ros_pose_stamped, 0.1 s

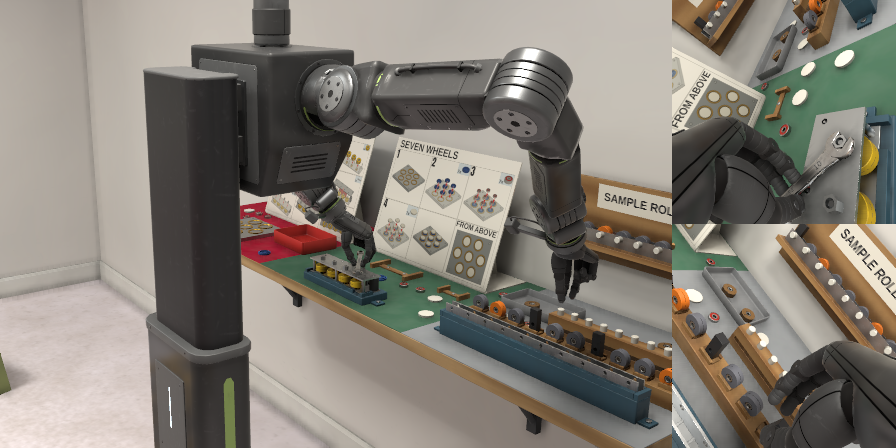R 401 -379 151, 0 0 -100, 96 29 0, 16, tips 12 25 104, 20 54 105, 5 54 106, -8 33 55, -18 33 50. L 381 173 66, 9 3 -100, -72 69 -5, 6, tips 13 -31 104, 20 -50 105, 5 -49 105, -8 -35 47, -17 -32 45. Base. Camera -706 -1219 640, 57 78 -27, 81 -59 1
right_pose: {position: {x: 0.4008, y: -0.3792, z: 0.1514}, orientation: {x: 0.595, y: 0.803, z: -0.001, w: 0.001}}
right_gripper: {position: 0.0163}
right_thumb: {thumb_x: 0.0123, thumb_y: 0.0250, thumb_z: 0.1043}
right_index: {index_x: 0.0201, index_y: 0.0537, index_z: 0.1054}
right_middle: {middle_x: 0.0050, middle_y: 0.0541, middle_z: 0.1057}
right_ring: {ring_x: -0.0083, ring_y: 0.0335, ring_z: 0.0554}
right_little: {little_x: -0.0180, little_y: 0.0331, little_z: 0.0502}
left_pose: {position: {x: 0.3813, y: 0.1734, z: 0.0660}, orientation: {x: -0.391, y: 0.919, z: -0.006, w: 0.048}}
left_gripper: {position: 0.0061}
left_thumb: {thumb_x: 0.0126, thumb_y: -0.0305, thumb_z: 0.1037}
left_index: {index_x: 0.0200, index_y: -0.0495, index_z: 0.1047}
left_middle: {middle_x: 0.0052, middle_y: -0.0489, middle_z: 0.1049}
left_ring: {ring_x: -0.0083, ring_y: -0.0349, ring_z: 0.0473}
left_little: {little_x: -0.0174, little_y: -0.0321, little_z: 0.0450}
base: {forward: 0.0000, left: 0.0000, turn_left: 0.000}

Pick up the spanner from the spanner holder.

right_gripper: {position: 0.0164}
right_thumb: {thumb_x: 0.0123, thumb_y: 0.0246, thumb_z: 0.1044}
right_index: {index_x: 0.0201, index_y: 0.0538, index_z: 0.1053}
right_middle: {middle_x: 0.0050, middle_y: 0.0542, middle_z: 0.1057}
right_ring: {ring_x: -0.0083, ring_y: 0.0334, ring_z: 0.0553}
right_little: {little_x: -0.0178, little_y: 0.0331, little_z: 0.0503}
left_pose: {position: {x: 0.3892, y: 0.1648, z: 0.0666}, orientation: {x: -0.296, y: 0.954, z: -0.010, w: 0.047}}
left_gripper: {position: 0.0000}
left_thumb: {thumb_x: 0.0134, thumb_y: -0.0433, thumb_z: 0.0991}
left_index: {index_x: 0.0189, index_y: -0.0435, index_z: 0.1028}
left_middle: {middle_x: 0.0049, middle_y: -0.0418, middle_z: 0.1017}
left_ring: {ring_x: -0.0088, ring_y: -0.0344, ring_z: 0.0474}
left_little: {little_x: -0.0169, little_y: -0.0321, little_z: 0.0454}
base: {forward: 0.0000, left: 0.0001, turn_left: 0.000}
